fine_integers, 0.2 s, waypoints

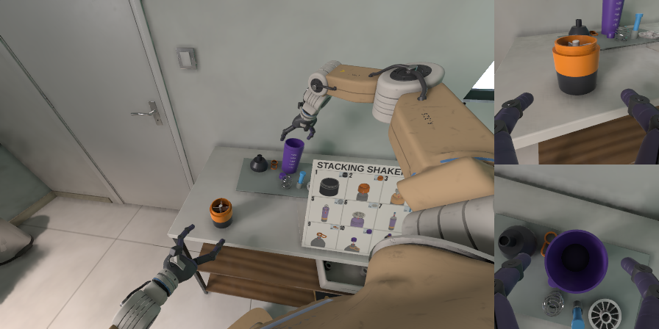R 529 -592 195, 38 -20 -90, -46 -89 0, 107, tips 0 -62 146, 0 61 147. L 399 -81 48, 53 -82 -24, -84 -54 0, 104, tips 0 61 146, 0 -60 147. Base. Head -33 39. Camera 92 -49 576, 65 -42 -63, -54 -84 0
52881,-59188,19529,28817,-7045,6448,10717,0,-6245,14585,0,6131,14657,39923,-8108,4822,18415,-10042,14385,10388,0,6065,14570,0,-5982,14660,0,0,0,-5679,6794

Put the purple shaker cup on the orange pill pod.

52886,-59180,17918,28890,-6960,6376,10732,0,-6210,14583,0,6167,14650,39969,-8016,4766,18416,-10042,14384,10351,0,6082,14566,0,-6020,14654,43,-52,1,-5626,6798
